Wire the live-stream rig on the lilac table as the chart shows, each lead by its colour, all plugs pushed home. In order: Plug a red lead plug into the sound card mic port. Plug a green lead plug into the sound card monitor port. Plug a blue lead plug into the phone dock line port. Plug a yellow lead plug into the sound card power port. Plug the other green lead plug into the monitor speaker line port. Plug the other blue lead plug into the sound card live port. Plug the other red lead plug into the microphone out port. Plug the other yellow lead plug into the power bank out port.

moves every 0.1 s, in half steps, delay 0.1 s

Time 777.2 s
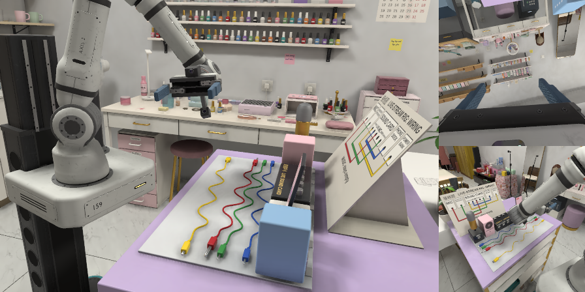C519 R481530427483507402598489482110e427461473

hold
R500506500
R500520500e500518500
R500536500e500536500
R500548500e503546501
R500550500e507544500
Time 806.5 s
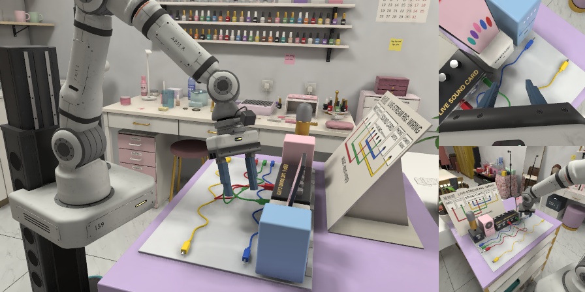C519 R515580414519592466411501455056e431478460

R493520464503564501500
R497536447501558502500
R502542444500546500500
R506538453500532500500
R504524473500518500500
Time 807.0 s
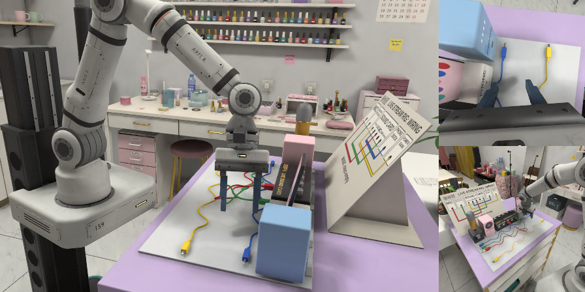C519 R514586403498593463400501508056e443483454

R502510489
hold
hold
R500516493496492500500
R499532484493484500500
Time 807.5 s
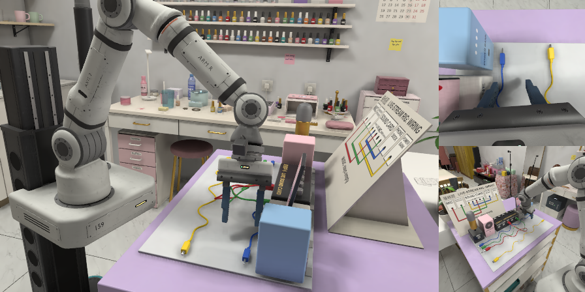C519 R515589399495593464401501516056e447485451

R498536482491482501500
R499528487494486502500
R498516494
hold
R494500502
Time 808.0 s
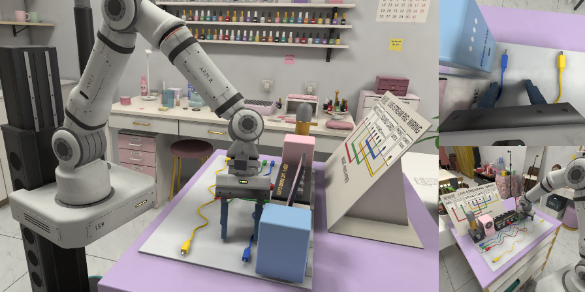C519 R515597396499591458400501505056e450487449

R486500504
R480500506
R480500506
R488500503
hold
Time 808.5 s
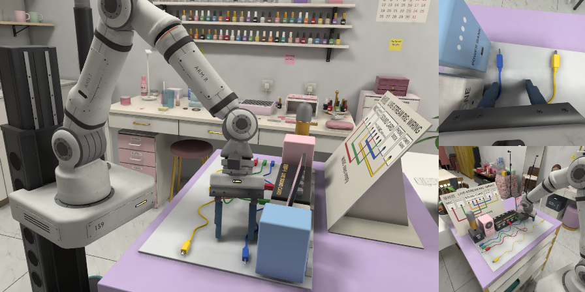C519 R511597397499591458400501505056e447485450

hold
hold
R482500505500498500468
R463500512502496499500
R455500515504496500500
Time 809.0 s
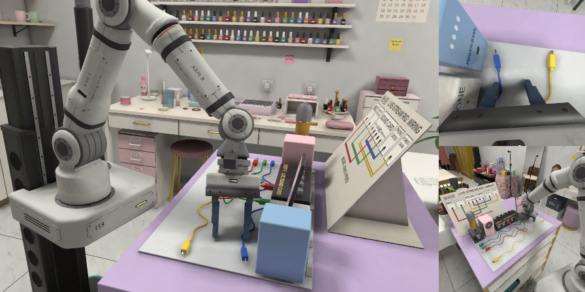C519 R509597397499591458400501504048e446485451

R461498513504496500500
R479486511503498501500
R493470512501498502500
R509464503500488500500
R519466492500474500500
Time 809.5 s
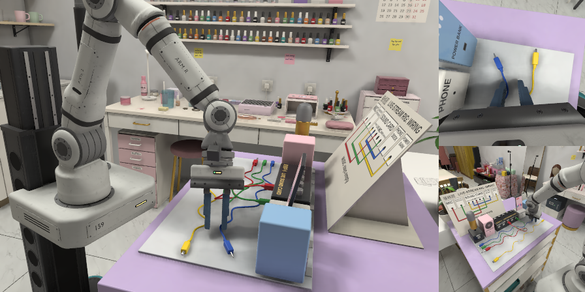C519 R502593401501592460400501500024e438481454

R525476476500462500500
R530486469500456500500
R525494469500460500500
R519496478499470498500
R510498489499484498500
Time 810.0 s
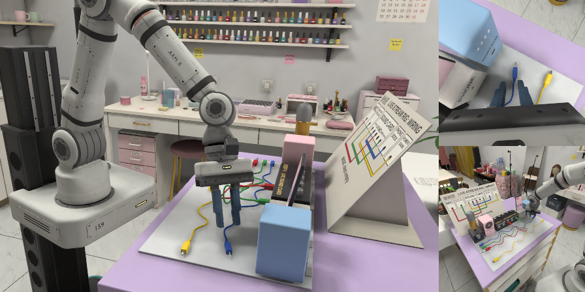C519 R509588395514592462406501467024e436480453

R502500496500494500500
hold
R500500500
R500500500500502500500
R497508495500514500500
R494518487500524500500
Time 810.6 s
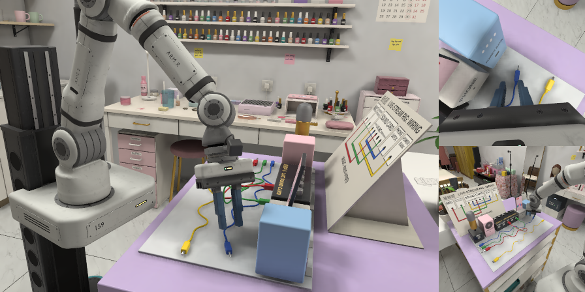C519 R510588394516591463407501463024e436480452

R494526483500530500500
R494528483500530500500
R496528483500520500500
R499528487
R499518491
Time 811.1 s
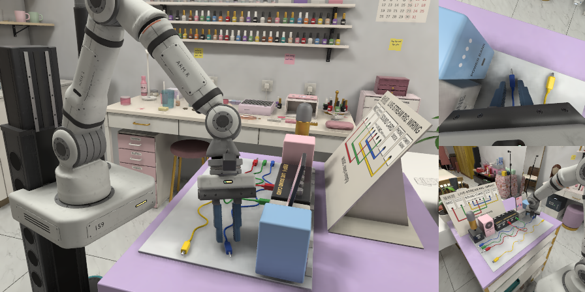C519 R508595390507592461401501485024e442483448

hold
hold
hold
R500500500500500500476
hold
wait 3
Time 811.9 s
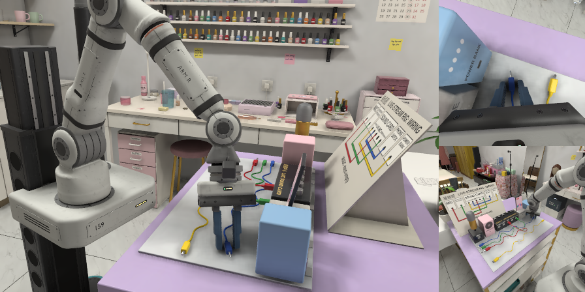C519 R508597388507592460401501485024e443484447

hold
hold
hold
R499490503500498500500
R498470508500492500500
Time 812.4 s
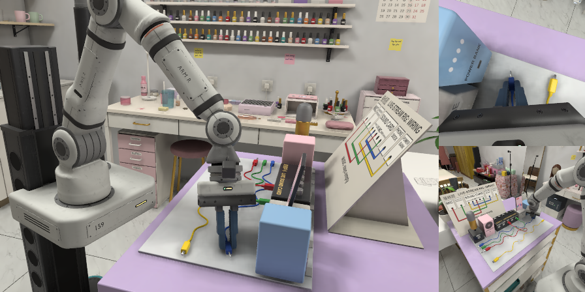C519 R508597389507592460401501485011e443484447

R496450519500482500500
R495436529500472500500
R497442533500460500500
R504464528500446500500
R508486523500436500500
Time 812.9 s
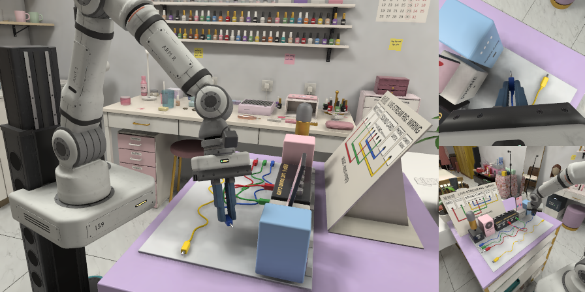C519 R507584395517591463408501460011e433479453

R510498522500434500500
R511502524500434500500
R514504522500434500500
R520510520500438500500
R530518521500446500500
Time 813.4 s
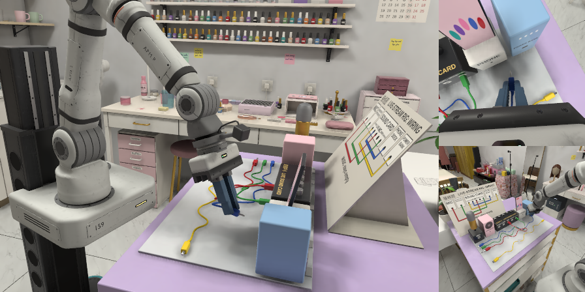C519 R511584401535591479447501415011e427477455

R538522518500460500500
R540522510500474500500
R530516502500484500500
R513508501
hold
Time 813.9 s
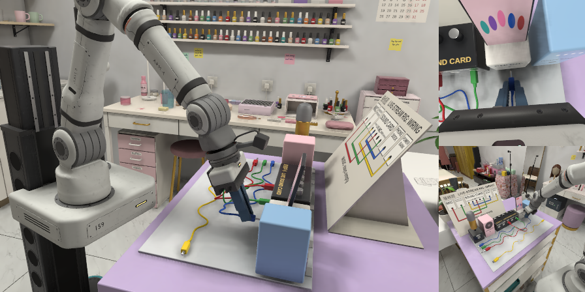C519 R519589404539591489472500404011e434480450

hold
R500500500
R503500498
R506500498
R511500498
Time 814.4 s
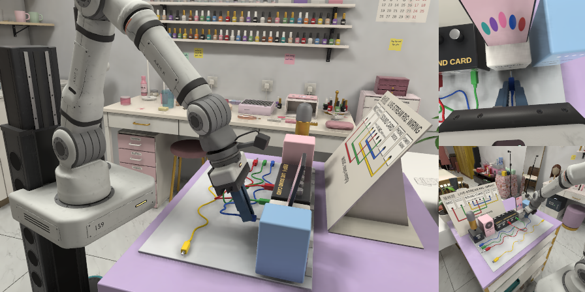C519 R520588404539591489472500404011e434480450

R511500498
R509500496
R511498495
R514498496499500498500
R516500495
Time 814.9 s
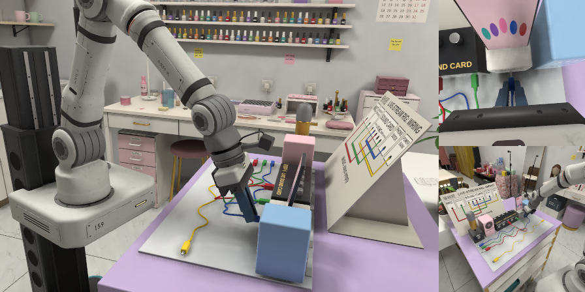C519 R521589404538592490472501404011e436481449

R516502495
R509502496
R509502496
R509502496
R511502495
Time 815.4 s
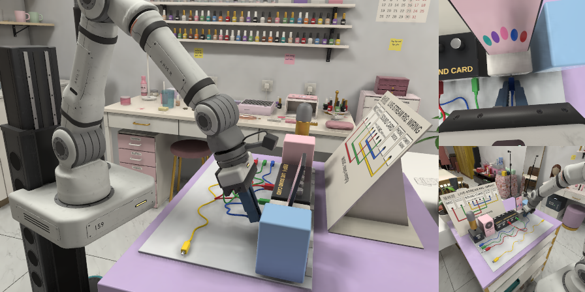C519 R523588403539591489472500404011e437481449

R514502496
R516502495
R517502494
hold
R503502498
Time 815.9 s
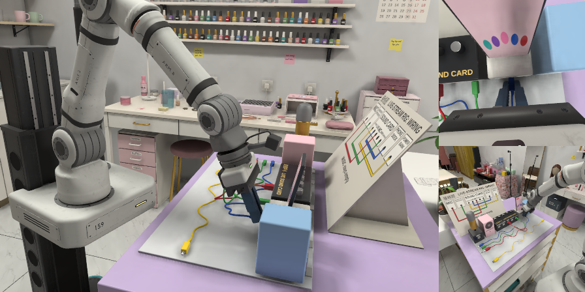C519 R524588403539591489472500404011e438482448

R502502499
R500502500
hold
hold
R500502500500500500513
hold
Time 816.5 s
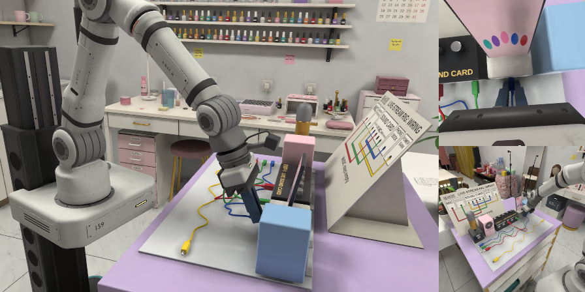C519 R524588403540591489472500404011e438482449

hold
hold
hold
hold
R496494500
R482480505500502500500
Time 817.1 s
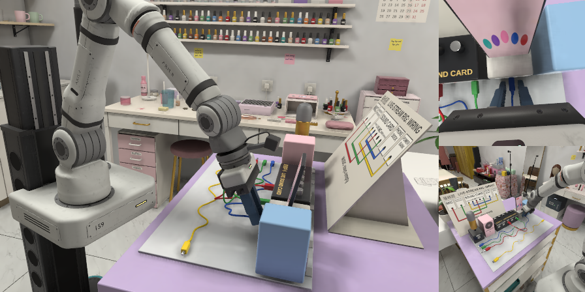C519 R524589403540591489472500404024e438482449

R466466506500508500500
R452460503500520500500
R446466497500534500500
R454478492501552502500
R465490490501564502500
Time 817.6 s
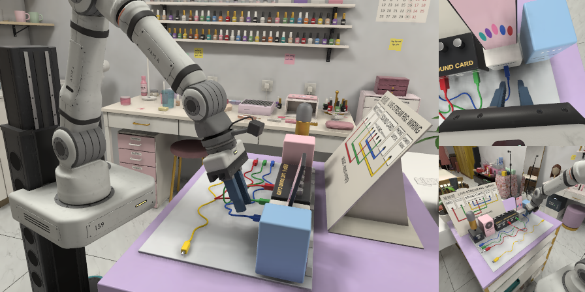C519 R515581403538591483459501409024e428478454

R470498486500568500500
R468498483500570500500
R466500484500572500500
R466504484500572500500
R467506486500570500500
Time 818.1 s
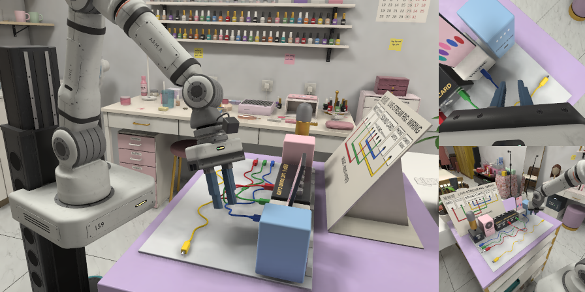C519 R506580399521591465414501450024e426477457

R462510486500568500500
R452520481500564500500
R442530476501556502500
R444534479503544501500
R460530486500530500500
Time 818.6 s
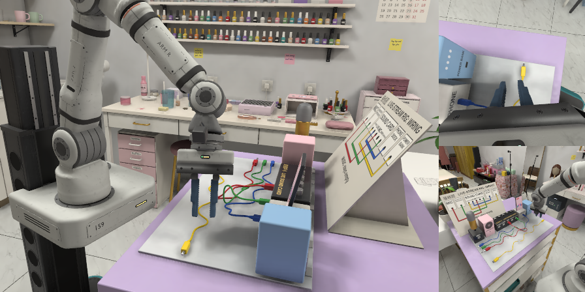C519 R494584394498592460400501507024e430478455

R478518492500516500500
hold
hold
hold
R497518492
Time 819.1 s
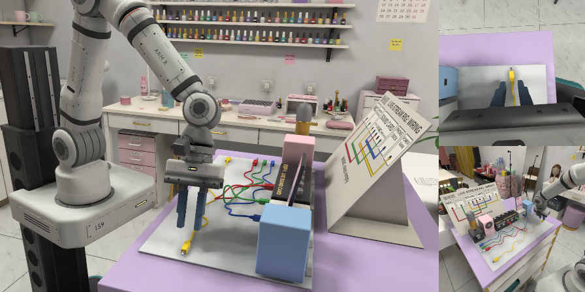C519 R488589392493592461402501521024e431479453

R496538483
R497544481
R497536485
R497520492
hold
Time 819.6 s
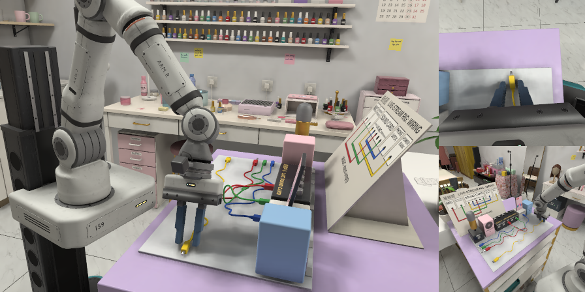C519 R488596388492592461402501521024e436481449

hold
R499502498500500500476
hold
hold
hold
hold
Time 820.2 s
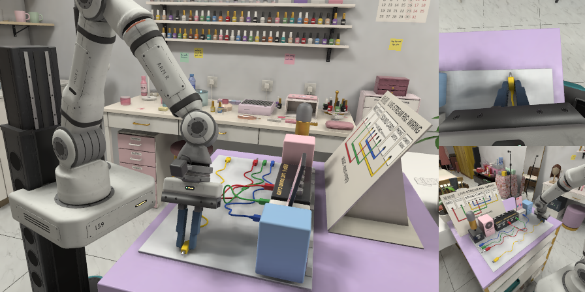C519 R488597388492592461402501521012e436481448

hold
R506490501499496498500
R513468506499488498500
R523446521500480500500
R537432543500476500500
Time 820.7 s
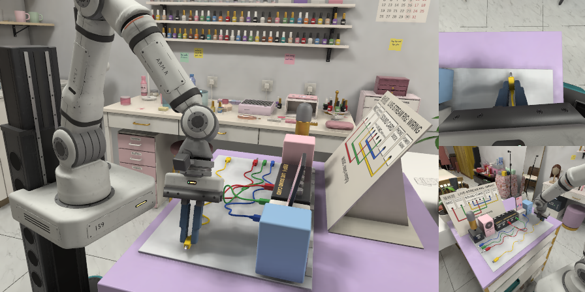C519 R489593389495592461401501515011e434480450

R547442562500464500500
R552464576500448500500
R554486591500438500500
R560498607500438500500
R562502617500442500500
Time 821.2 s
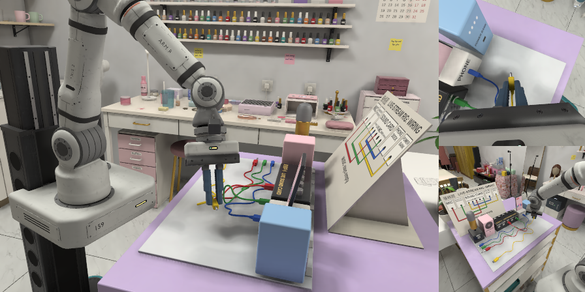C519 R502582409512591461404501473011e426477460

R561504620502442499500
R562504622503442501500
R562504622503442501500
R562506617500440500500
R558506608502438499500
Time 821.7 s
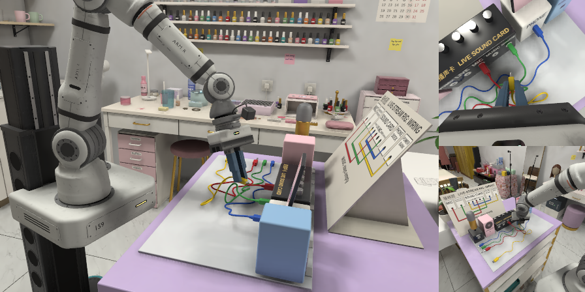C519 R520583444531591473435500424011e427476467

R558510593503442501500
R562518577503454501500
R559524555502468499500
R552524528502476499500
R534518509500484500500
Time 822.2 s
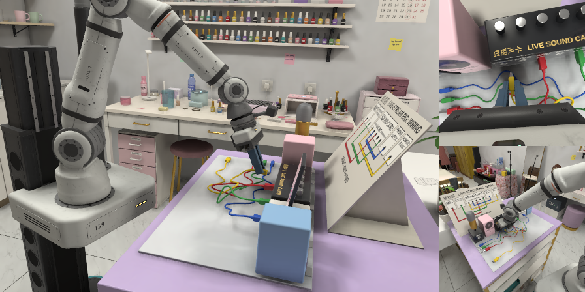C519 R533587461538592487467500406011e435479469

R516510502500492500500
hold
hold
hold
hold
hold
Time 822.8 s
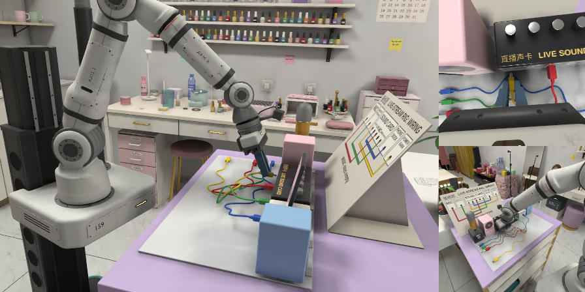C519 R536589462539592489472500404011e440480469

hold
R503498498
R507498496
R509500496
R508500497
R508500497
R509500496
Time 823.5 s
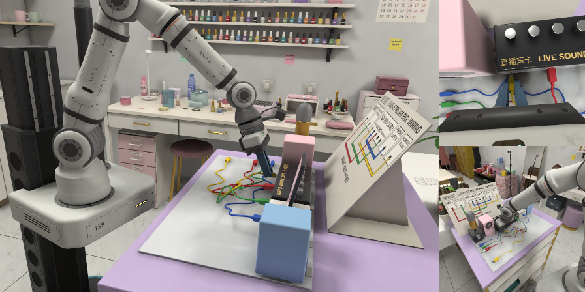C519 R538588461539592489472500404011e441481469

R509500496
R509500496
R511500495
R511500495
R513500494
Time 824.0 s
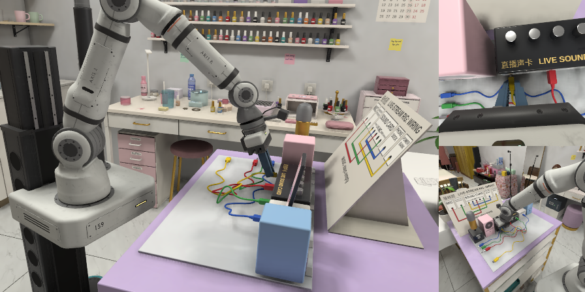C519 R539588461538592489472500404011e442481468

R513502494
R516502495
R517502494
R517502494
R515500493
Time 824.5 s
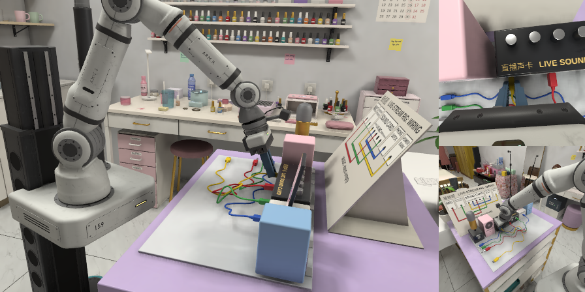C519 R540588461538592489472500404011e443482468

R513502494
R507502496
R505502497
hold
hold
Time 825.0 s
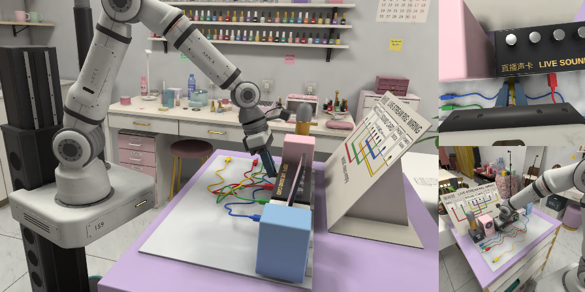C519 R540588460538592490472500404011e443481468

R502500499500500500500
hold
hold
hold
R500500500
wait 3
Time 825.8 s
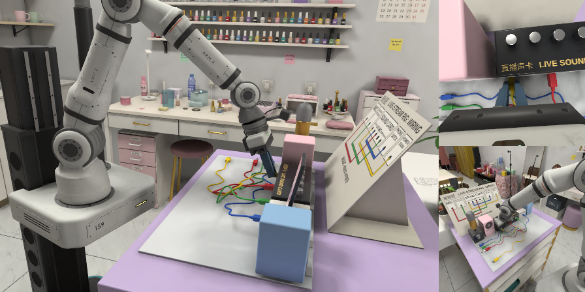C519 R540588460538592490473500404011e443481468

R500500500500500500510
hold
hold
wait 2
R492490503499500498500
R483476506499498498500
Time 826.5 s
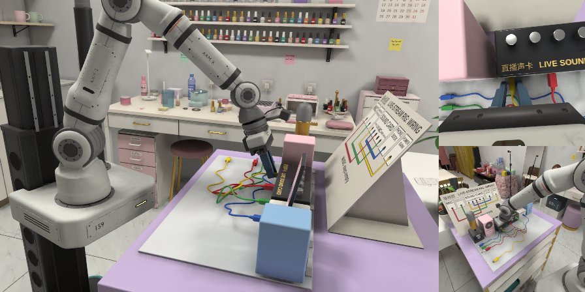C519 R540588460538592490473500404021e443481468

R475464521501490497500
R472460537500480500500
R481468544500466500500
R490484540500450500500
R500496536500440500500
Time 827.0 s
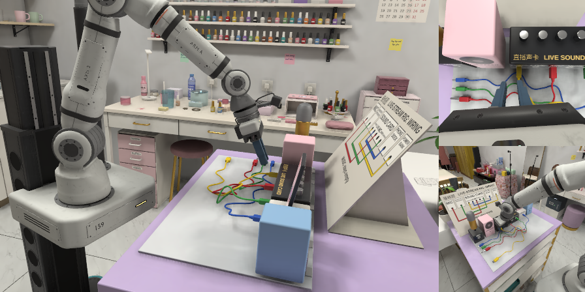C519 R534580467541591495487500401021e433478469

R502496539500436500500
R502496544502434499500
R503500546502434499500
R505504544500436500500
R506504542500436500500
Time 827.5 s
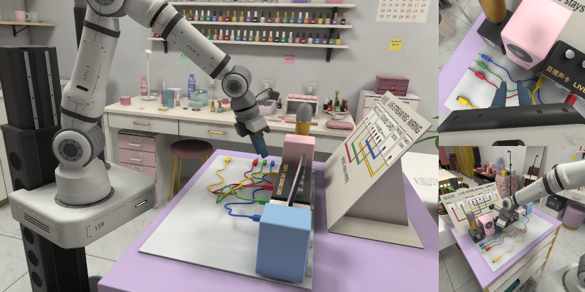C519 R534580478537591518543500410021e434478469

R503504538500436500500
R504506536502436499500
R510516548502442499500
R519530562500450500500
R523534561499460498500
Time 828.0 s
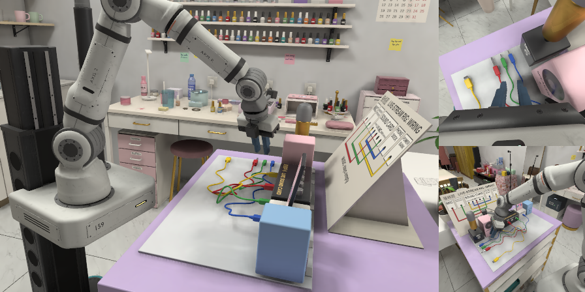C519 R536581489522591536585500448021e444482469

R520532546500470500500
R512520526502482499500
R505510508
hold
R499498498500500500500
